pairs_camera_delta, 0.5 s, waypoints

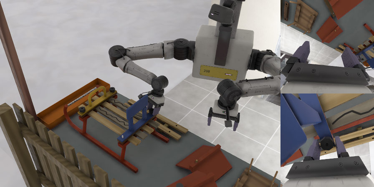R 71 93 1653, -20 86 46, -61 -48 63, 44. L 346 127 1228, 2 79 62, -95 -18 26, 94. Base. Camera 1298, -2 -79 -62

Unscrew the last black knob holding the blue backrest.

R: position x=+0 y=+3 z=-4 rotation rx=+0.7 ry=+42.6 rz=+33.3 grip=-21 | L: position x=+0 y=+0 z=+0 | base forward=+0 left=+0 turn_left=+0.0
